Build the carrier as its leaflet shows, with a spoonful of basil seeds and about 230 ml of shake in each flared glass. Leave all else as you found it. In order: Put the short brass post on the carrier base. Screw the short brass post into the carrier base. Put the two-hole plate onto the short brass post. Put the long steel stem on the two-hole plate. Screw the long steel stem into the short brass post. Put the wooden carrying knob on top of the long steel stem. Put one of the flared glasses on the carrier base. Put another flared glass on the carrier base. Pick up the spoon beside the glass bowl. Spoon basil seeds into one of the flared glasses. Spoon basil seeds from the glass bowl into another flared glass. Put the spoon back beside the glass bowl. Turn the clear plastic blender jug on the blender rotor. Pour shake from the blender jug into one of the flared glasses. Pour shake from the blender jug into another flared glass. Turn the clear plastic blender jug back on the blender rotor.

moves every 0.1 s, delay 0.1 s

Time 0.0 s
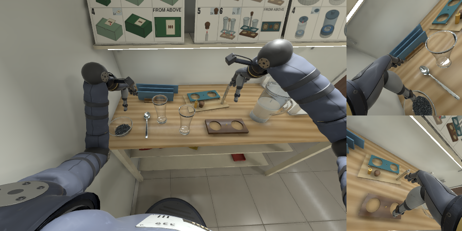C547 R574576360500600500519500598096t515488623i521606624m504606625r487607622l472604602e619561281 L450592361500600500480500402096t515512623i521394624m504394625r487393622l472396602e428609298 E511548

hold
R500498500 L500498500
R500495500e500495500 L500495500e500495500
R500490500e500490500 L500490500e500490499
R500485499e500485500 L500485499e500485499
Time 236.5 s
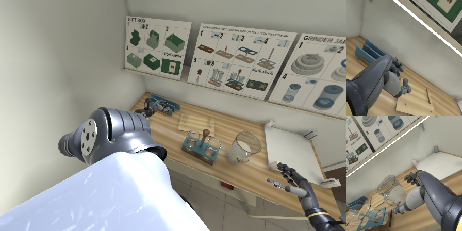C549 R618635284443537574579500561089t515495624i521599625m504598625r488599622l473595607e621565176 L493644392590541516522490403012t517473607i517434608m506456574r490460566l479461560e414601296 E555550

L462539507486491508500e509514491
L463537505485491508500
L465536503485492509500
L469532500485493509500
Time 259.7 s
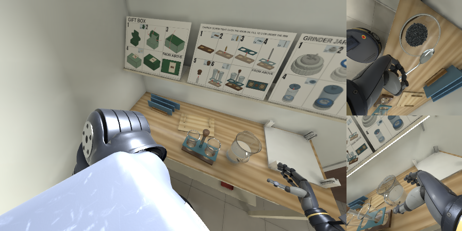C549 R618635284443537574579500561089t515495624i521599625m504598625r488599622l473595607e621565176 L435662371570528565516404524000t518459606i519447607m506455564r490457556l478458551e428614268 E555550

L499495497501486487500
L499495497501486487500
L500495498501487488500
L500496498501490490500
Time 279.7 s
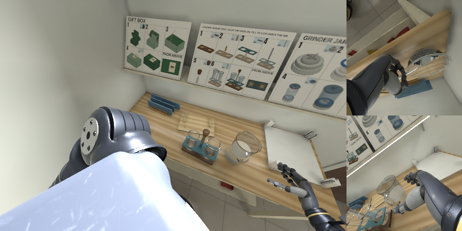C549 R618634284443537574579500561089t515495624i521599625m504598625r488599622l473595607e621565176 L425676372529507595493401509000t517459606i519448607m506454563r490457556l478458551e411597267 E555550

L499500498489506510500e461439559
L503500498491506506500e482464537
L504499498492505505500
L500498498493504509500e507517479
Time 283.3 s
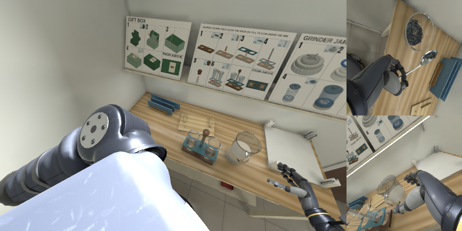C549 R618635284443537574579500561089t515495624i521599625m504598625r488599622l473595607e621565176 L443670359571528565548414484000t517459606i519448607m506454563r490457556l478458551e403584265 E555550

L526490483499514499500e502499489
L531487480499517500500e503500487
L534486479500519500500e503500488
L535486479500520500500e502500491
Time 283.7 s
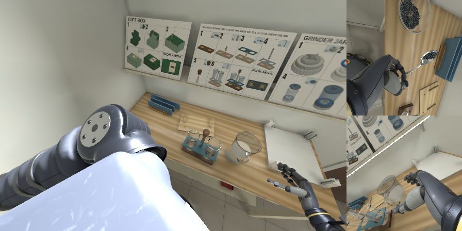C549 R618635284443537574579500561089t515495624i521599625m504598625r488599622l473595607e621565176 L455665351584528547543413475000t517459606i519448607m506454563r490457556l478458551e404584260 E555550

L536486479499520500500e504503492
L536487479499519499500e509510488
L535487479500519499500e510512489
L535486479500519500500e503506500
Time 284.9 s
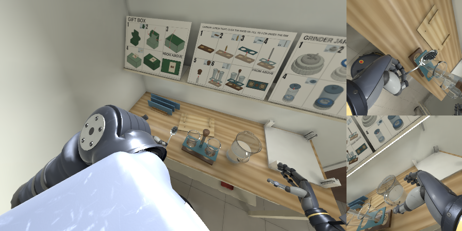C549 R618635284443537574579500561089t515495624i521599625m504598625r488599622l473595607e621565176 L503648320590527466509412454000t517459606i519448607m506454563r490457556l478458551e412597262 E555550

L532491489498514500500
L529495496498511500500
L523499502499507501500
L517502506499504501500
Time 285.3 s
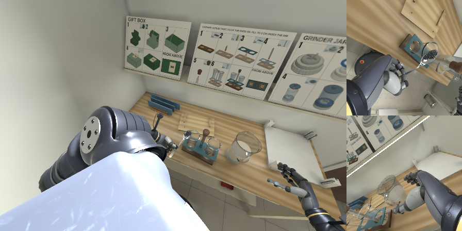C549 R618634284443537574579500561089t515495624i521599625m504598625r488599622l473595607e621565176 L514645316583526451502411455000t517459606i519448607m506454563r490457556l478458551e415604275 E555550

L511502506499501501500
L506501505
hold
L500500501500500500500
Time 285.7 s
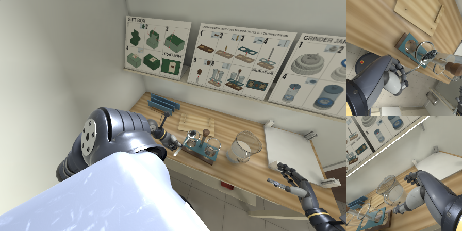C549 R618634284443537574579500561089t515495624i521599625m504598625r488599622l473595607e621565176 L518646318582527449502410456000t517459606i519448607m506454563r490457556l478458551e417606279 E555550

hold
hold
hold
hold
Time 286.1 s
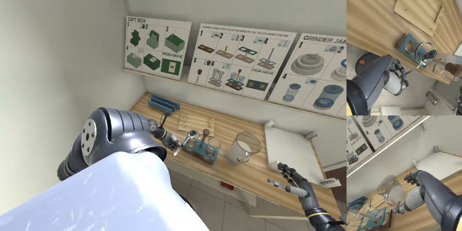C549 R618634284443537574579500561089t515495624i521599625m504598625r488599622l473595607e621565176 L518646318582527449502410456000t517459606i519448607m506454563r490457556l478458551e417606280 E555550

hold
L500499500498500500500
L500497500495500501500
L500495501492500502500
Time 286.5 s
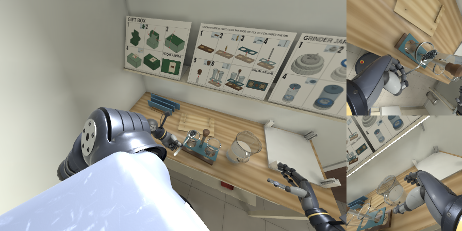C549 R618634284443537574579500561089t515495624i521599625m504598625r488599622l473595607e621565176 L519646318582526449502409458000t517459606i519448607m506454563r490457556l478458551e417606281 E555550

L501493501488500503500
L501491502485501504500
L501489502483501505500
L501489502481500505500
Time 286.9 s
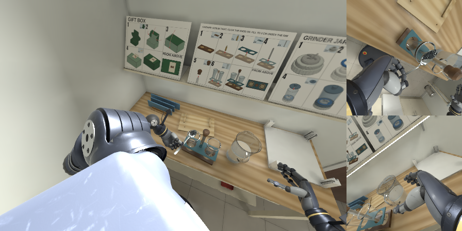C549 R618634284443537574579500561089t515495624i521599625m504598625r488599622l473595607e621565176 L519642319580520444507403476000t517459606i519448607m506454563r490457556l478458551e419607290 E555550

L501489502481500505500
L502488502481500504500
L502489501482500504500
L501490501482498503500
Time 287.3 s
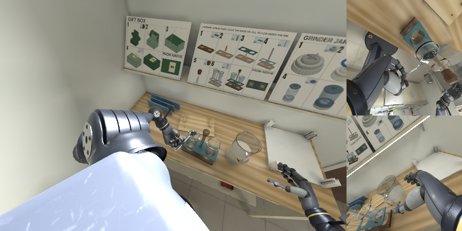C549 R618634284443537574579500561089t515495624i521599625m504598625r488599622l473595607e621565176 L519636319580508440515401507000t517459606i519448607m506454563r490457556l478458551e421607299 E555550

L501491502483496501500
L502493502484494498500t505481487
L503494502484492496500
L503495502485490496500
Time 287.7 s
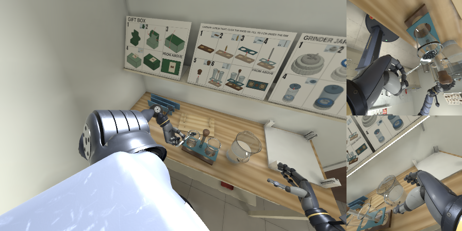C549 R618634284443537574579500561089t515495624i521599625m504598625r488599622l473595607e621565176 L521632321585492447511406533000t518459606i519448607m506454563r490457556l478458551e423609299 E555550

L502496503485488496500
L503496503485488495500
L503495502485488495500
L503495502486489495500
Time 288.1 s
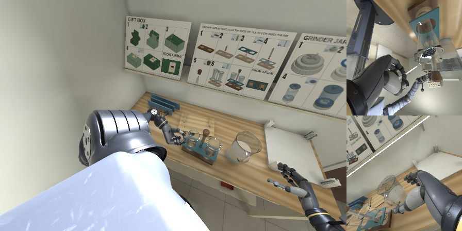C549 R618634284443537574579500561089t515495624i521599625m504598625r488599622l473595607e621565176 L522630323591478464500414552000t519459606i519448607m506454563r490457556l478458551e425612292 E555550

L503496502487489495500
L503496502487489496500e507508479
L504495502486489496500e507507478
L504494502485488495500
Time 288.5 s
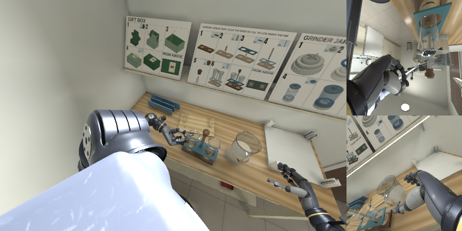C549 R618634284443537574579500561089t515495624i521599625m504598625r488599622l473595607e621565176 L523628324593467485485427567000t519459606i519448607m506454563r490457556l478458551e427615283 E555550

L504495502485488495500
L504495502485488495500
L504494502486488495500
L504494502486489495500e499498483
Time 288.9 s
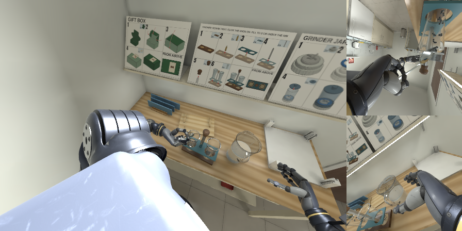C549 R618635284443537574579500561089t515495624i521599625m504598625r488599622l473595607e621565176 L525625326591459511467446577000t519459606i519448607m506454563r490457556l478458551e430617273 E555550

L504494501486489495500e495495487
L503495501488490496500e494495490
L503496501490492497500e494495493
L502497501493495498500e497496495
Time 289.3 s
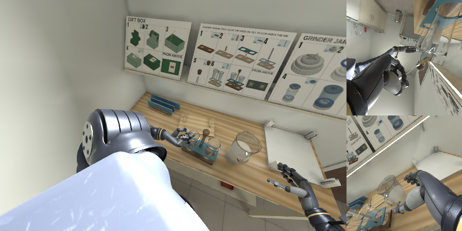C549 R618634284443537574579500561089t515495624i521599625m504598625r488599622l473595607e621565176 L527622328584458534450465579000t519459606i519448607m506454563r490457556l478458551e427614269 E555550

L501498501496497498500
L501499501498498499500
L500500500
Lt503481488i504518484
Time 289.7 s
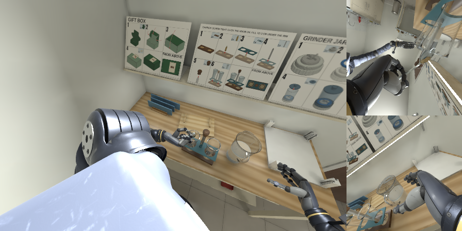C549 R618635284443537574579500561089t515495624i521599625m504598625r488599622l473595607e621565176 L527622329582458538447469579000t519459606i519448607m506454563r490457556l478458551e428614267 E555550

hold
hold
L500495500
L500490501501501501500
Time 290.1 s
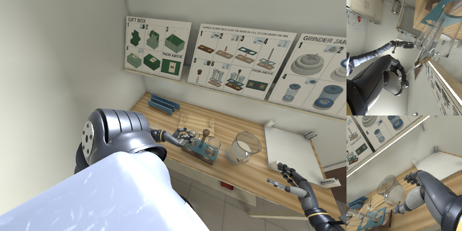C549 R618635284443537574579500561089t515495624i521599625m504598625r488599622l473595607e621565176 L527622328582458538447469579000t519459606i519448607m506454563r490457556l478458551e428614267 E555550

L497488502502501502500
L493490504503502503500
L487494507506503506500
L483499510508505509500
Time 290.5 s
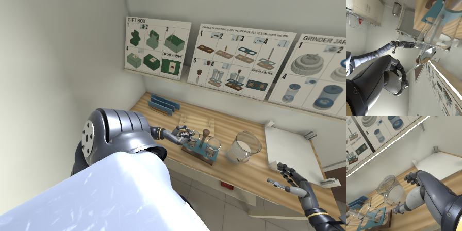C549 R618635284443537574579500561089t515495624i521599625m504598625r488599622l473595607e621565176 L524618330586461534452462579000t519459606i519448607m506454563r490457556l478458551e423611271 E555550

L479507512510506511500
L476513514511506512500
L476515514511506512500
L478515513511506512500
